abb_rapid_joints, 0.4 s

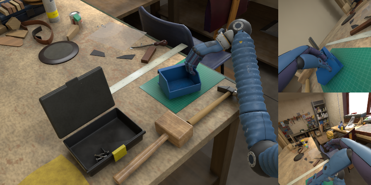R joints 71 26 -39 138 23 -116 121, 615 -51 481, 62 59 -52, 71 -71 3, 116, tips 15 -27 139, 23 111 142, 6 111 142, -11 112 137. L joints 37 -9 -34 90 -57 -115 67, 756 24 59, 16 36 -92, -43 -81 -40, 0, tips 15 -35 144, 24 -50 142, 6 -49 141, -11 -47 137. Torso joints 288. Camera 143 737 799, 61 -42 -67, -64 -76 -9
T_ROB_R: MoveAbsJ [70.5,25.7,-39.2,138.1,22.8,-115.9,120.8], vmax, fine, tool0;
T_ROB_R: g_MoveTo 116.2;
T_ROB_R: Set_thumb [15.0,-27.1,138.7];
T_ROB_R: Set_index [23.0,110.8,142.2];
T_ROB_R: Set_middle [6.0,111.0,142.1];
T_ROB_R: Set_ring [-10.5,111.6,137.4];
T_ROB_L: MoveAbsJ [37.5,-8.9,-34.2,89.6,-56.5,-115.2,66.6], vmax, fine, tool0;
T_ROB_L: g_MoveTo 0.0;
T_ROB_L: Set_thumb [14.8,-34.8,144.0];
T_ROB_L: Set_index [23.8,-50.5,141.7];
T_ROB_L: Set_middle [5.9,-48.7,141.5];
T_ROB_L: Set_ring [-10.7,-47.5,136.8];
Set_torso [287.7];

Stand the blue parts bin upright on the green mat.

T_ROB_R: MoveAbsJ [70.6,25.6,-39.1,138.1,22.9,-115.9,120.8], vmax, fine, tool0;
T_ROB_R: Set_index [23.1,110.7,142.2];
T_ROB_R: Set_middle [6.1,110.9,142.1];
T_ROB_R: Set_ring [-10.6,111.5,137.5];
T_ROB_L: MoveAbsJ [37.5,-8.4,-34.1,89.9,-54.4,-115.5,67.7], vmax, fine, tool0;
T_ROB_L: Set_thumb [16.8,-62.8,140.0];
T_ROB_L: Set_index [20.8,-36.5,134.7];
T_ROB_L: Set_middle [5.9,-41.7,138.5];
T_ROB_L: Set_ring [-9.6,-40.5,132.8];
